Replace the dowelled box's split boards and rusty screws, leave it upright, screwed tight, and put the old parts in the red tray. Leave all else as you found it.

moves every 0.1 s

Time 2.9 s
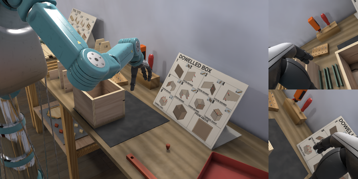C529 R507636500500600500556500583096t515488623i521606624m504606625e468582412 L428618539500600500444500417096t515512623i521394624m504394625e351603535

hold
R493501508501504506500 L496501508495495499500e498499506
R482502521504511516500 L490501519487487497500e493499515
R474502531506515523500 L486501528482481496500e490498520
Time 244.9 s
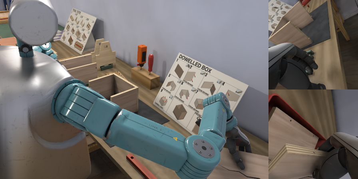C529 R588666406497571430589533530000t496539619i520544622m504557626e538621367 L402674566499600500408500540037t514479625i521428625m504428625e346634520

hold
R499507497501498505500
R499515496503497509500
R499517496502498508500
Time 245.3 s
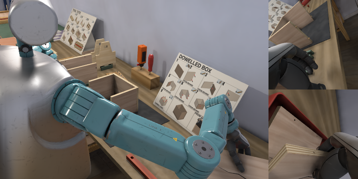C529 R588669405494572431586539532000t496539619i520544622m504557626e538621366 L402674566500600500408500540037t514479625i521428625m504428625e346634520

R500514499
R500508500
hold
hold
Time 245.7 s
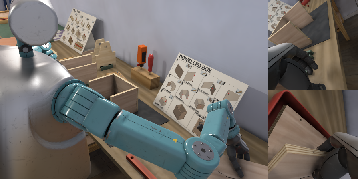C529 R588673405492572431585541533000t496539619i520544622m504557626e538622366 L402674566499600500408500540037t514479625i521428625m504428625e346634520

hold
R500500500t525531487i499491495m501482490
Rt510510499i500497499m500493497
Rt500499500i500501500m500501500
Rt500498500i499501500
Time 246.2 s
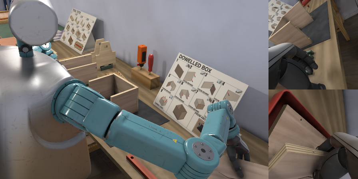C529 R588673405492572431585541533000t495538619i521545622m504559627e538622366 L402674566499600500408500540037t514479625i521428625m504428625e346634520

Rt501498500i500502499m500501499
Rt502498500i500502500m500501499
Rt505495502i500509501m500504499
Rt513487504i500519503m500509499
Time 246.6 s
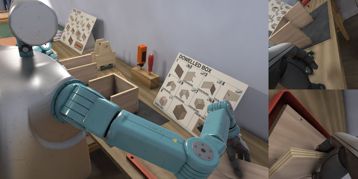C529 R588673405492572431585541533008t498534620i521550622m504564627e538622366 L402674566499600500408500540037t514479625i521428625m504428625e346634520

Rt516482504i500523503m500515497
Rt513481503i500524502m500518497
Rt508489502i500516501m500517497
Rt504495501m500512498
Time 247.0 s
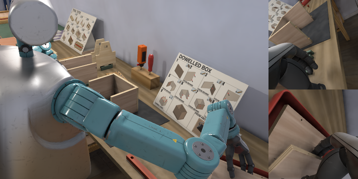C529 R588673405492572431585541533051t513515624i521577625m504585624e538622366 L402674566499600500408500540037t514479625i521428625m504428625e346634520

Ri500504500
Rm500501500
Rt501500500m500497501
Rm500495501
